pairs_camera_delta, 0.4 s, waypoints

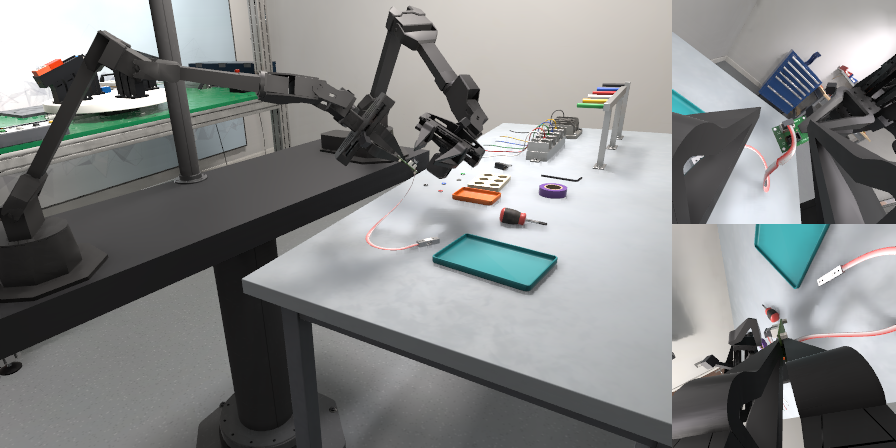R 124 -129 938, 79 55 27, -61 76 22, 2. L 176 -134 939, -63 45 -63, -74 -59 32, 46. Camera 413, -5 -92 -38

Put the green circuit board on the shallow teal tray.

R: position x=+3 y=+1 z=-12 rotation rx=+4.6 ry=-12.4 rz=-2.9 grip=-2 | L: position x=+5 y=+2 z=+9 rotation rx=-1.7 ry=+7.2 rz=-2.5
